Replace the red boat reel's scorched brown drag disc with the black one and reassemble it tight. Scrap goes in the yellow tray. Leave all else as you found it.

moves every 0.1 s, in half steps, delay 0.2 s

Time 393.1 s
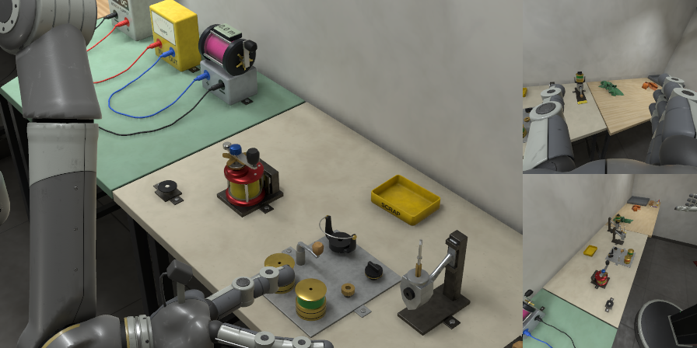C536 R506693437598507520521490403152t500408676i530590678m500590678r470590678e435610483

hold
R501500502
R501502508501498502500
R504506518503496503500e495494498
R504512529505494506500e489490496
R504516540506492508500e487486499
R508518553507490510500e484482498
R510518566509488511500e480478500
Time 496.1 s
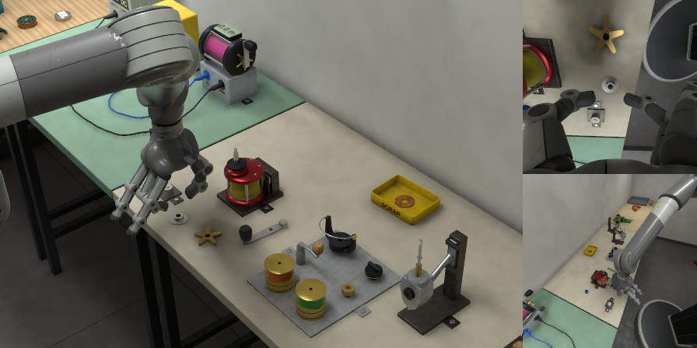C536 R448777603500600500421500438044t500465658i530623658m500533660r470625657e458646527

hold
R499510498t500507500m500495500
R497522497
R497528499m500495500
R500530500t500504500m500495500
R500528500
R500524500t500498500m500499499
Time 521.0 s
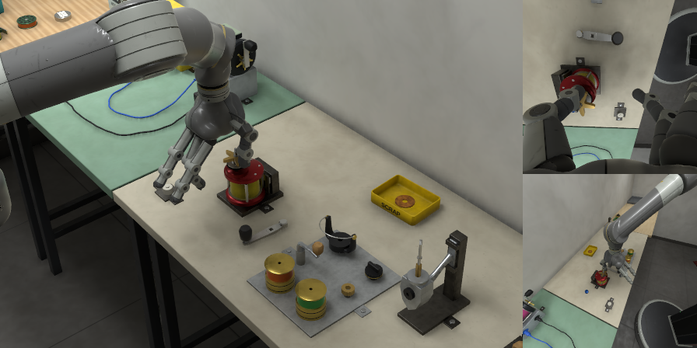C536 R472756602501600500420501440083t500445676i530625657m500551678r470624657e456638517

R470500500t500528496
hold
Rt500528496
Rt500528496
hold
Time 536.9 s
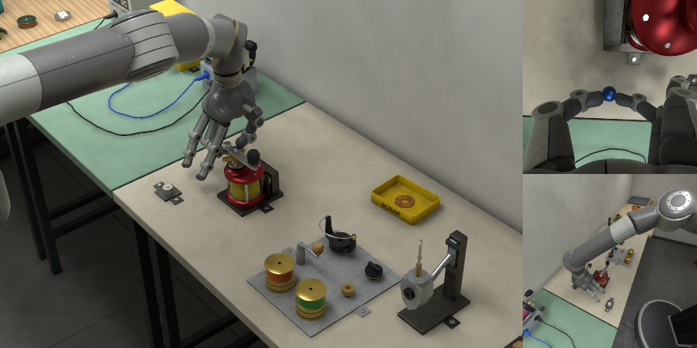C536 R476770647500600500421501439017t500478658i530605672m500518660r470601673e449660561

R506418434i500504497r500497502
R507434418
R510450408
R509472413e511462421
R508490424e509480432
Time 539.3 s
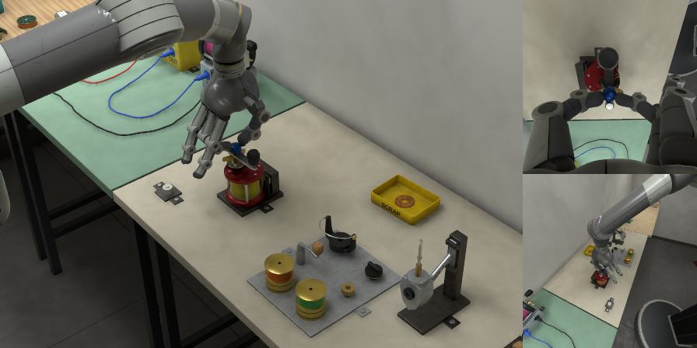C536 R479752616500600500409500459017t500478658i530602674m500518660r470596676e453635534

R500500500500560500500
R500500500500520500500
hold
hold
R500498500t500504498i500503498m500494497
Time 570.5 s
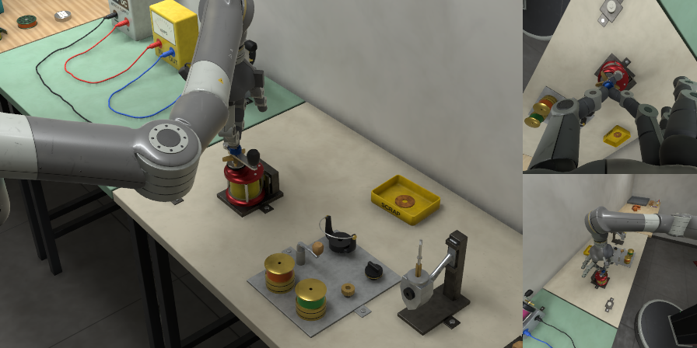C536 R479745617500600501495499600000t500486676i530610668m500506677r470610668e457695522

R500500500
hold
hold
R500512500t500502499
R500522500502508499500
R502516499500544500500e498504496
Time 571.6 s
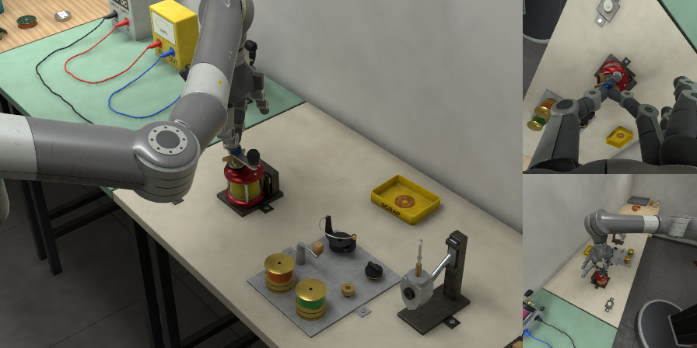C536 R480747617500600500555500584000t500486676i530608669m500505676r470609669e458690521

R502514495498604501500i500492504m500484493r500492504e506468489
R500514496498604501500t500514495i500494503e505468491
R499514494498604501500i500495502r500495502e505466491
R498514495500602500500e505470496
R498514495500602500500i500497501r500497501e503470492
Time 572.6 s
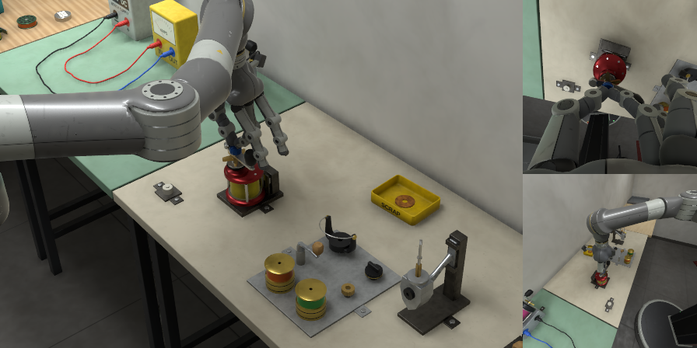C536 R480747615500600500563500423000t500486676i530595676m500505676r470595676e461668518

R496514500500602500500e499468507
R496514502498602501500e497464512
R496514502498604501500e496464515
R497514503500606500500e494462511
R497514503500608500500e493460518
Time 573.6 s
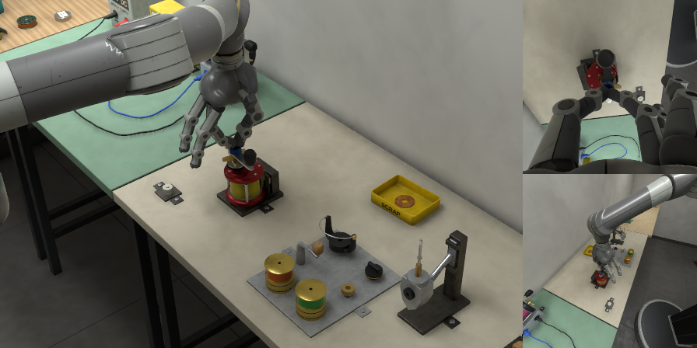C536 R479747615500600500403500476000t500487676i530595676m500505676r470595676e457643525

R500512504500598500500e485468526
R499502503500558500500
R498492501501510502500
R499490498501458502500
R498492496500418500500e513528481
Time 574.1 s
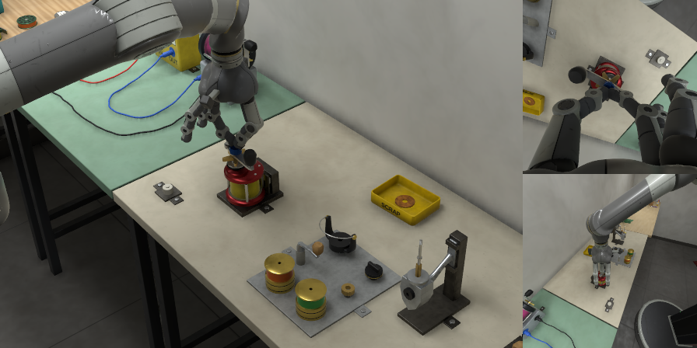C536 R479746616500600500412500548000t500487676i530595676m500505677r470595676e454636530

R497498497500404500500e516540477
R501500497500412500500
R502500499500448500500
R500498500500484500500
Rt500509496i500495502m500489495r500495502
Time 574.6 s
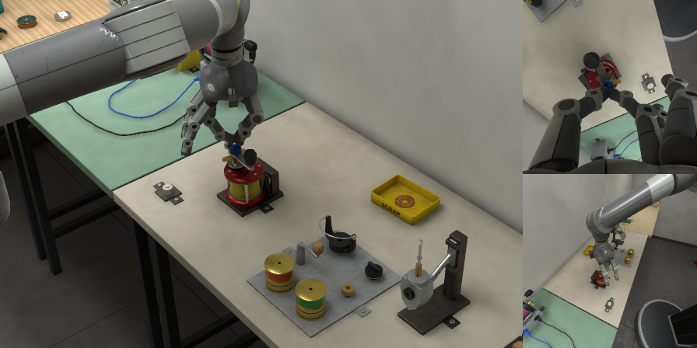C536 R479745616500600500402500478000t500487676i530595676m500505677r470595676e457643525

Rt500502499i500494503m500498500r500494503
Rt500501499i500500501m500499500r500500501
Rt500488504i500508497m500513505r500508497
Rt500462509i500517491m500535508r500517491
Rt500438505i500523486m500559506r500523486
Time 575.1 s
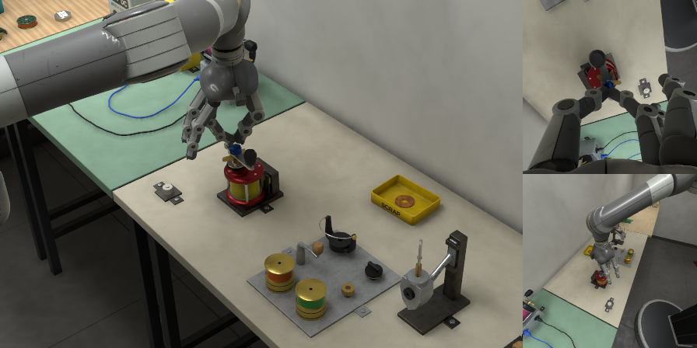C536 R478745616500600500403500478000t500486676i530592677m500506678r470592678e457643525

Rt500435497i500517490m500562500r500520487
Rt500457493i500515489m500541496r500518487
Rt500475492i500511491m500530492r500510492
Rt500485494r500506495
Rt500491496
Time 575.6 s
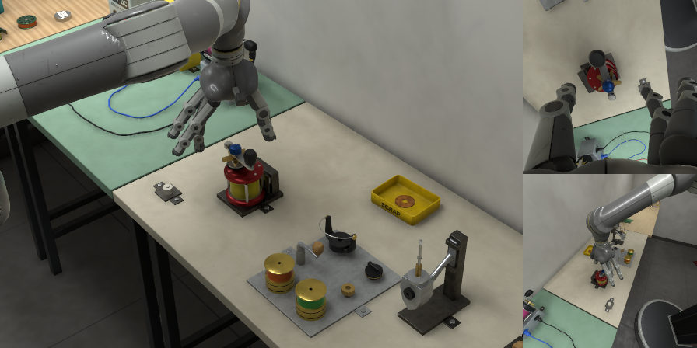C536 R478745616500600500403500478143t500414679i530620660m500581682r470623659e457643525

R500500500500496500500t500502498m500498498
R502502499500486500500t500512500m500489500
R504504500500476500500m500489500e505518498
R503504501500472500500t500510499m500489500
R502504499499470498500t500508499m500489499
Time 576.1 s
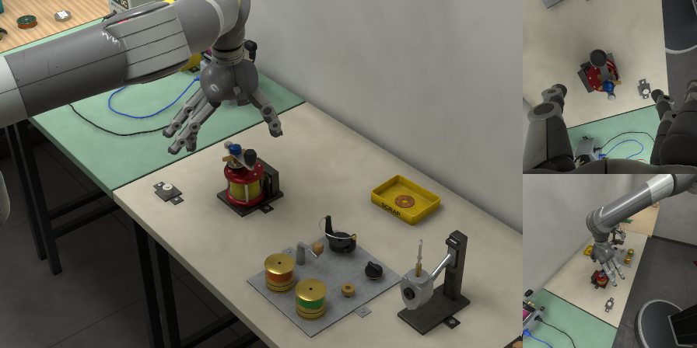C536 R479745616500600500404500471143t500416677i530624657m500582679r470625657e458645524

R499504498500470500500t500507499m500489499
R497504499500472500500t500506500m500489500e505520491
R502504499500472500500t500507500m500488500
R500504500500472500500t500507500m500487500
R500504500500472500500t500508500m500488500
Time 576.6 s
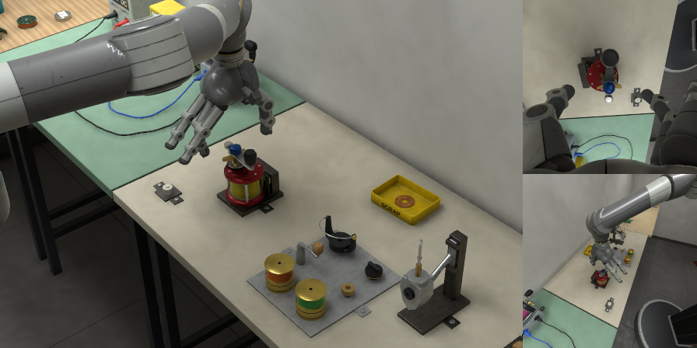C536 R479746616500600500417500445114t500427676i530625657m500564678r470625657e459650523

R500504500500470500500t500509500m500488499
R502504499500470500500t500509500m500488494
R500504500500472500500t500510500m500488489e503518492
R500504500500472500500t500510500m500487484
R500504500500472500500t500510499m500489488
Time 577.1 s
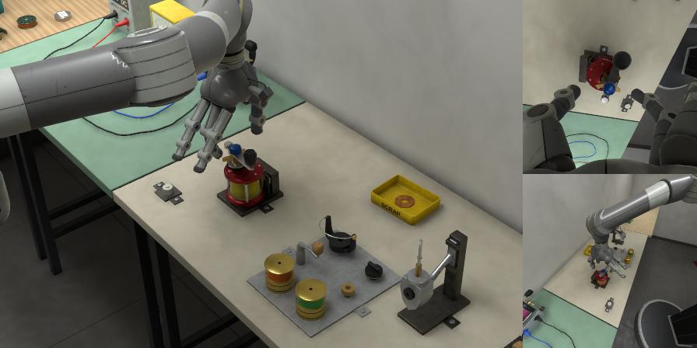C536 R479748615500600500436500423082t500438676i530625657m500544674r470625657e460653522

R500504500500472500500t500509499m500490494
R500502500500472500500t500511492m500498498e502516495
R500502500502472499500t500512487m500496499
R500504500500472500500t500513484m500497500
R500504500500470500500t500512488m500497500
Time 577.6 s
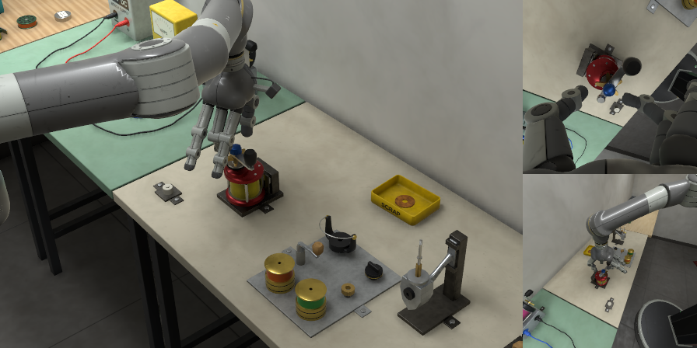C536 R479748616500600500459500409052t500454672i530625657m500530660r470625657e460658521

R500504500500474500500t500509494e502520495
R499508498500486500500t500506498
R499512498t500495505i500499501m500496499r500499501
R500514500t500499503i500494505m500489495r500494505
R500514500t500503500i500501500m500501500r500499500
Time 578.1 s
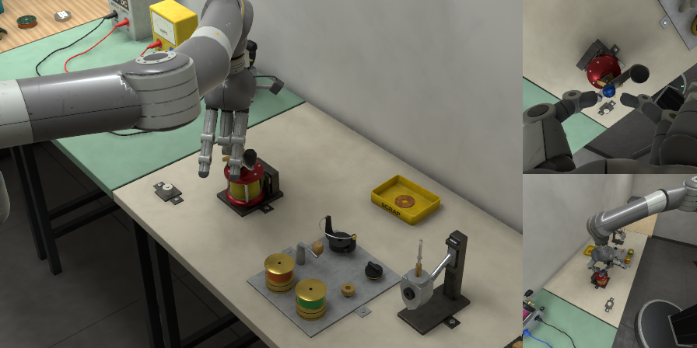C536 R479750615500600500479500402034t500469657i530625657m500527660r470625657e461661520

R500510500r500501499
R500508500t500504498
Ri500501499m500502501
hold
hold
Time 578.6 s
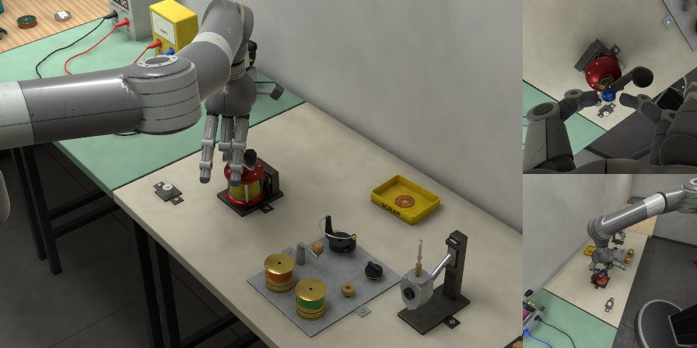C536 R479753615500600500479500402032t500471658i530625657m500526660r470624657e461663521

Rt500505500m500495500
hold
Rt500505500m500495500
Rm500495500
Rt500503500m500495500
Rt500503499m500495500
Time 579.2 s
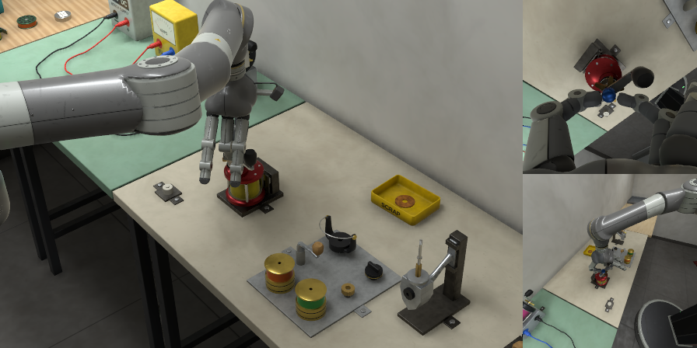C536 R479753615500600500479500402021t500476658i530625657m500521660r470624657e461663521

Rt500504499m500495500
Rt500500499m500499499
Rt500508495i500496503m500487492r500496503
Rt500515491i500493506m500476484r500493506
Rt500520488i500492506m500469478r500492506
Ri500492506r500492506
R500500500500506500500t500521487i500492506m500467477r500492506
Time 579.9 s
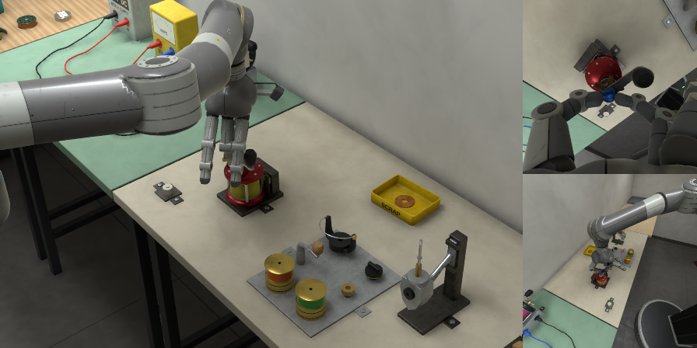C536 R479753615500600500479500402017t500477658i530620661m500518660r470620661e461663521

R500500500500532500500i500492505r500492505
R498500501500558500500i500492505r500492505e498474510
R499500503499570498500i500492505r500492505e497476508
R499500503500572500500t500521487i500492505m500468477r500492505
R499500503500572500500i500492504m500468478r500492504
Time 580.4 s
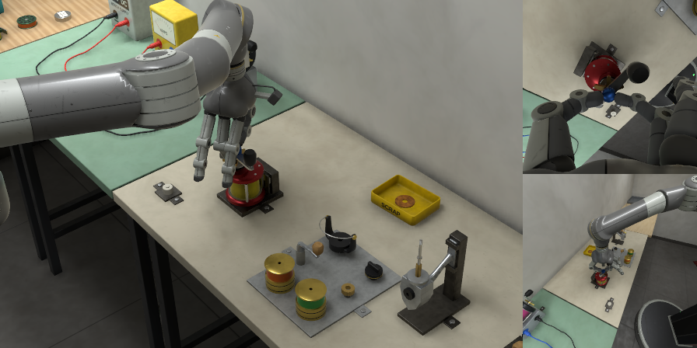C536 R479753615500600500450500413016t500478658i530608669m500517660r470607669e460658522

R499500503498572501500i500492504r500491504e494470511
R501500502500570500500t500520487i500493503m500469478r500493503
R501500502500564500500
R501500502500538500500t500519488m500469479
R501500502500514500500i500499501m500470479
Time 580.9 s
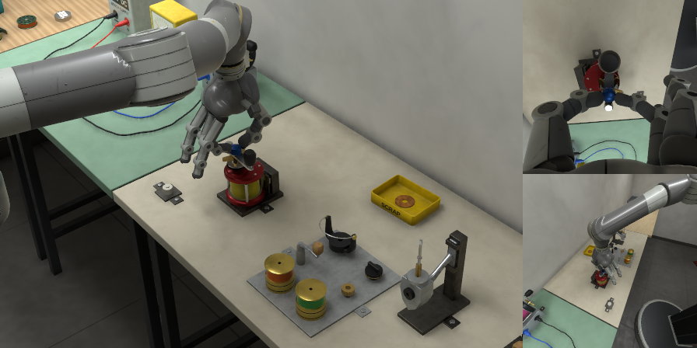C536 R479753616500600500405500469016t500478659i530595675m500518661r470595676e459650525

hold
hold
R502500499500524500500m500470480e500498504
R502500499500542500500
R500502500500532500500
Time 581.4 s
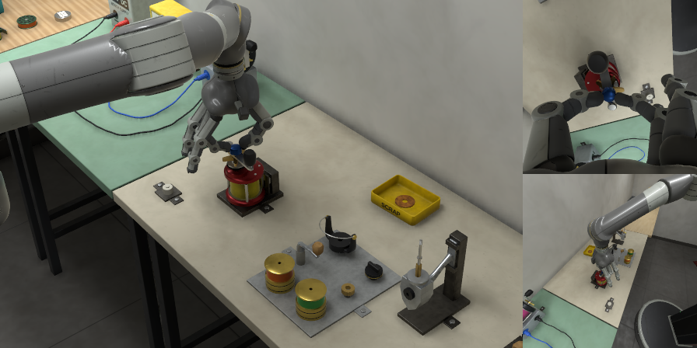C536 R479753616500600500403500477016t500478659i530594676m500518661r470595676e458649526

R501502502
Rt500518489m500471480
hold
R502500499500504500500
R503500501500522500500
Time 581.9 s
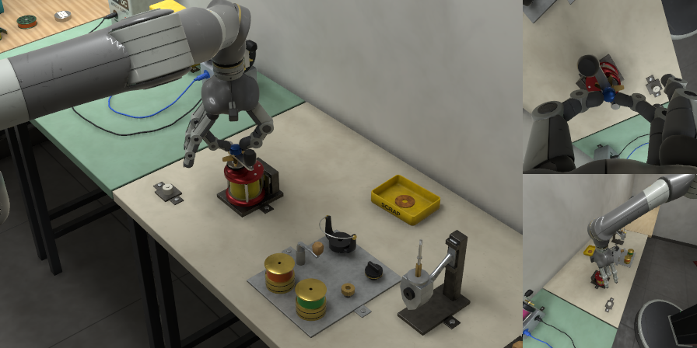C536 R479753616500600500400500496016t500478659i530594676m500517661r470595676e458647526

R501502502500538500500e497490508
R501500502500530500500
R502502499
hold
hold
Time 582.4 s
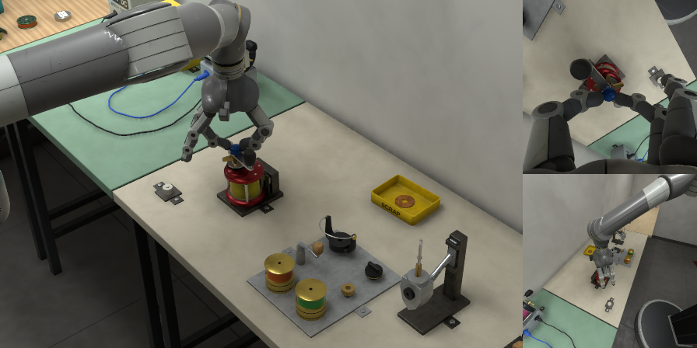C536 R479753616500600500401500515016t500478659i530594676m500518661r470595676e457645528

R501500497t500509495m500484491
Rt500499500m500499500
Rt500498500m500501500
R502500499500496500500t500497500m500503500
R502500499500468500500t500496500m500504500
R500502500500436500500t500493500i500509496m500508500r500509496e508528488
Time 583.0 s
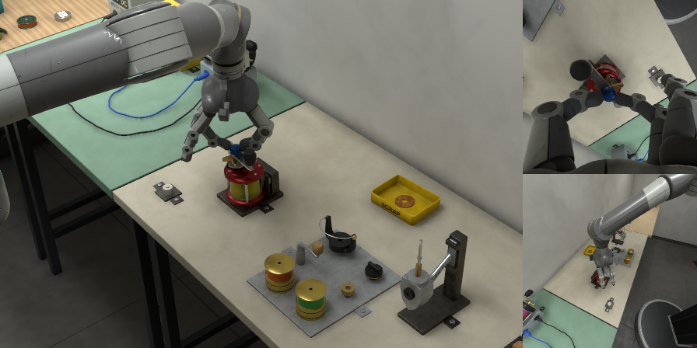C536 R479753616500600500401500514019t500476659i530594676m500519661r470595676e457645527

R497502499500424500500t500496499i500519490r500516492
R499500498500422500500i500519489m500504499r500517491e509534485
R500498500500422500500i500515490r500516489
R500500500500428500500i500511491r500514489e506532489
R500502500500456500500t500501500i500509492r500511491
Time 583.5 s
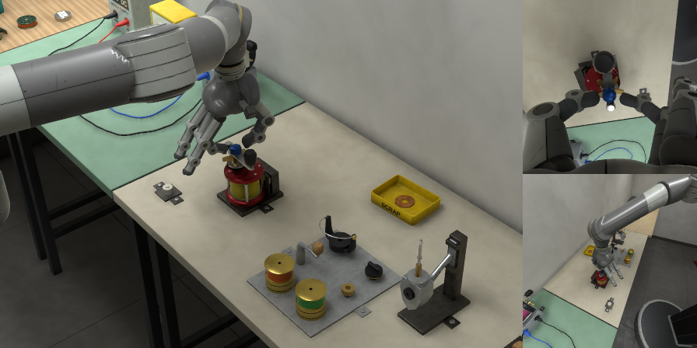C536 R479753615500600500415500447031t500472658i530614665m500526660r470613666e460653524

Ri500507494
hold
hold
Rt500505500m500495500r500501499
hold
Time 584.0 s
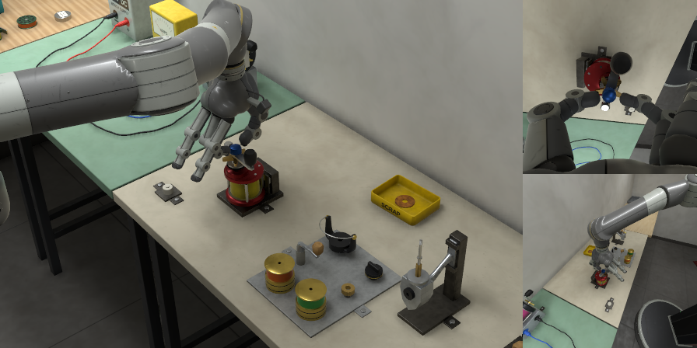C536 R479753616500600500427500432030t500473658i530625657m500526660r470624657e460656523

Rm500495500
Rt500503500m500495500
Rm500495500
Rt500503500m500495500
Rt500499500m500495500
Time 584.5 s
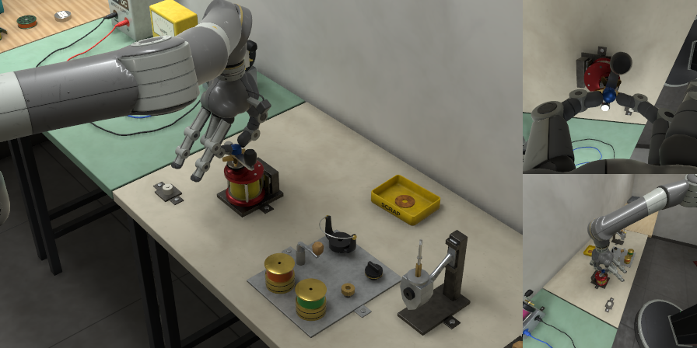C536 R479753616500600500427500432017t500478658i530625657m500518661r470624657e460656523

Rt500506497i500497503m500489494r500497503
Rt500514492i500494505m500478486r500495505
Rt500520487i500493506m500469477r500493506
Ri500492506r500492506
Rt500522487i500492506m500467477r500492506
R500500500500514500500i500492506r500492506
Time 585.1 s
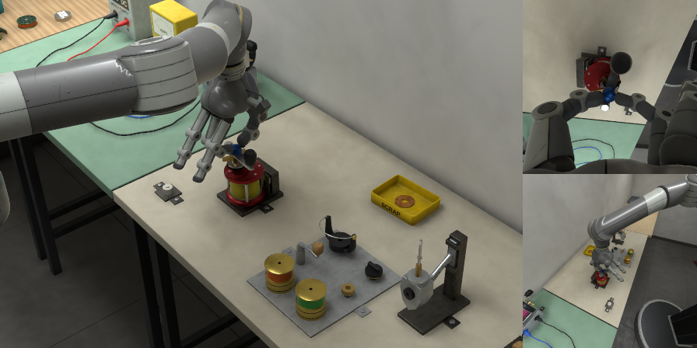C536 R479753615500600500427500432017t500478658i530618663m500518661r470617663e460656523

R500500500500540500500i500492505r500492505
R500500500500558500500i500492505m500467476r500492505e496478511
R499500503500564500500i500492505r500492505
R499500503501550502500i500492505r500492505
R500500500500524500500
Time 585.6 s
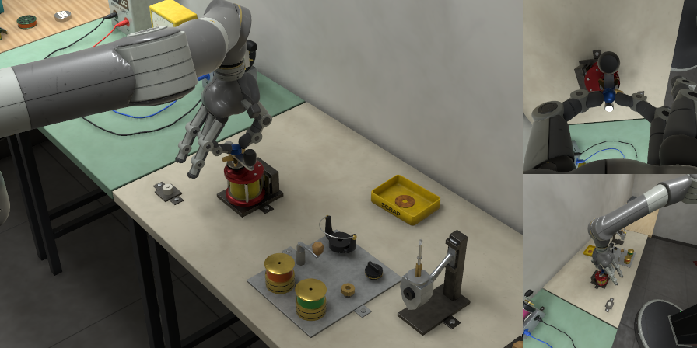C536 R479753616500600500405500468016t500478659i530604672m500518661r470604672e459651525

hold
hold
R500502500498526501500e499498503
R500502500500544500500
R501502502500532500500
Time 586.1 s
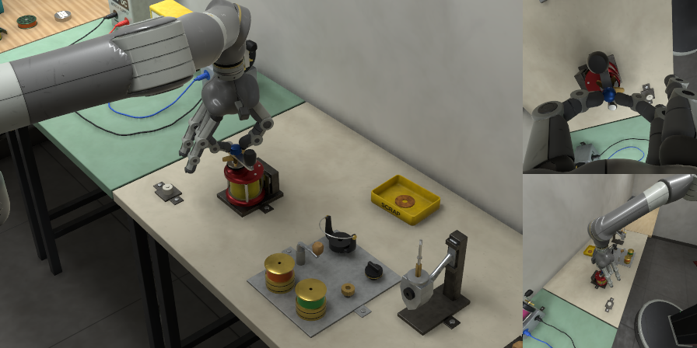C536 R479753616500600500402500481016t500478659i530599675m500518661r470600675e459649526

hold
hold
R500500500500524500500
R500500500500544500500
R501500502500530500500
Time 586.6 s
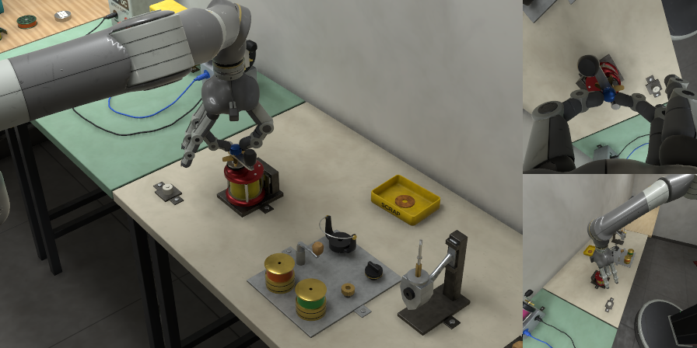C536 R479753616500600500400500507016t500478659i530599675m500518661r470600675e458646527

R500502500500510500500
hold
hold
R500500500t500511494m500481490
Rt500499500m500499500
Rt500498500m500501500
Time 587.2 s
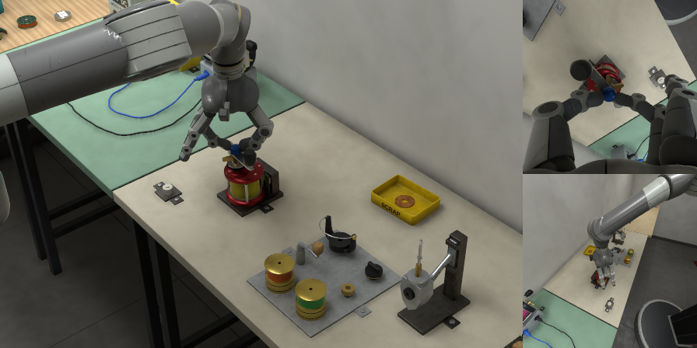C536 R479753616500600500401500515016t500478659i530599675m500518661r470600675e457644528

R502498499t500497500m500503500
R502494499t500496500m500505500
R500486500t500493500i500507496m500509500r500507496
R497474499t500490499i500514491m500512499r500514491e498490490
R497462497502496499500i500514491m500509499r500515490
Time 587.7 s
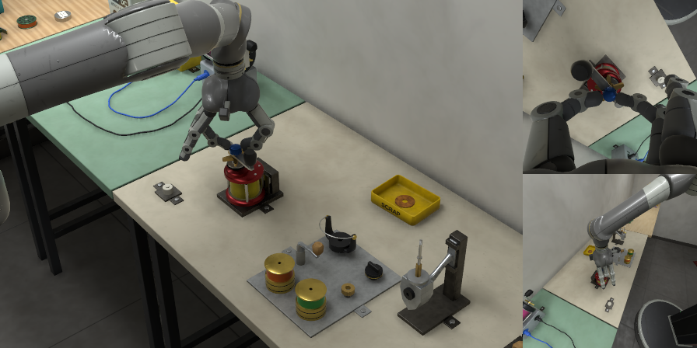C536 R479752616500600500401500515023t500475659i530600675m500521661r470600675e457643528

R493456494505490496500i500514490r500514490
R490454491507484490500t500498500i500513490r500512491
R483456486511474484500r500509493
R478458481513466481500i500505495e490468434
R474462476512464477500i500502498r500502498e489472431
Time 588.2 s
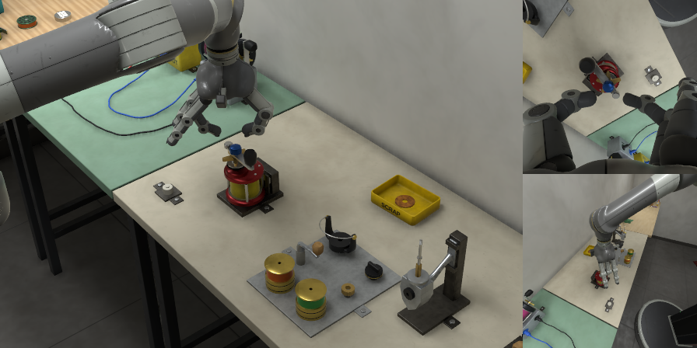C536 R477740614507600506400507503042t500466658i530622659m500532660r470622659e455635519

R474464476513462475500e485472432
R473466479512460473500r500501499e482472436
R474466476509462472500r500503497e481474438
R474466476507462471500e480478441
R474466476506464469500r500503497e477480444
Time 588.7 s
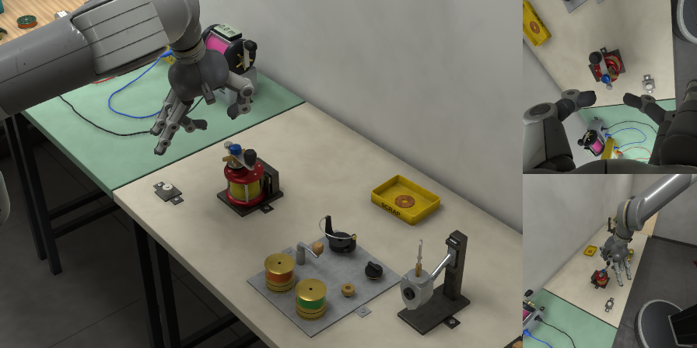C536 R471731608525594522409530472042t500466658i530624657m500532660r470622659e451627501

R475468478505466467500r500503497e477482449
R475470478502466466500e479486452
R477472482502470471500e482492460
R482476484502478475500e485494467
R489484490501486482500e491498480
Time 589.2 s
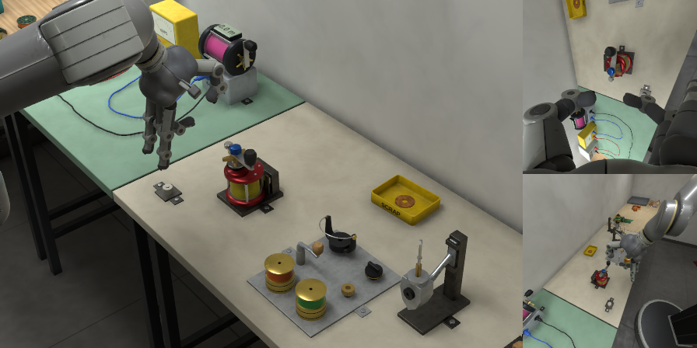C536 R464720602544581538440558445042t500466658i530624657m500532660r470622659e445622487

R493492494500490489500
R497496497
hold
hold
hold
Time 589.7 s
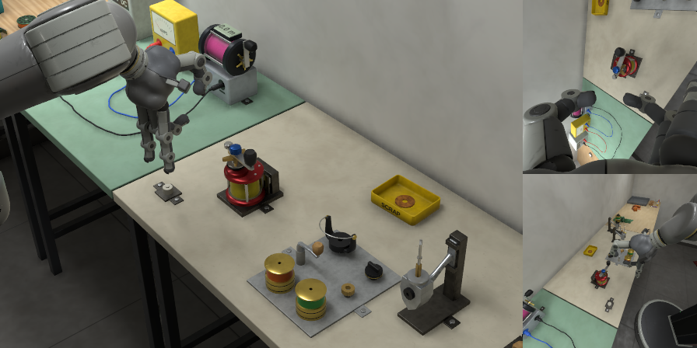C536 R462718600548577543450564441042t500466658i530624657m500532660r470622659e443622483

hold
hold
hold
hold
hold
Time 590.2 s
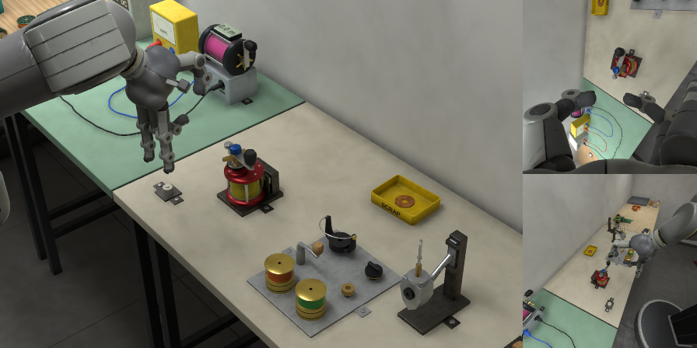C536 R462718600548577542450564441042t500466658i530624657m500532660r470622659e443622483

hold
hold
hold
hold
hold
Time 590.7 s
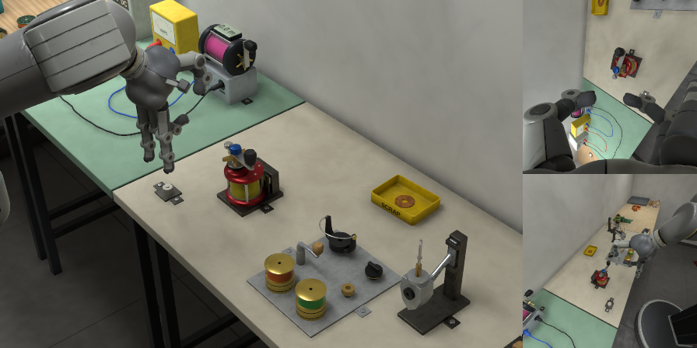C536 R462718600548577542450564441042t500466658i530624657m500532660r470622659e443622483

done
